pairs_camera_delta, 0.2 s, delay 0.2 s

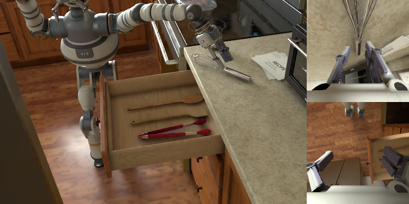R -359 -362 1499, 8 80 59, 100 -5 -8, 120. L 289 -169 1382, 56 79 24, 65 -60 47, 40. Camera 946, -8 -80 -59

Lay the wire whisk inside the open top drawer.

R: position x=+0 y=+0 z=+0 | L: position x=+23 y=+30 z=+11 rotation rx=+0.0 ry=+0.1 rz=+0.0
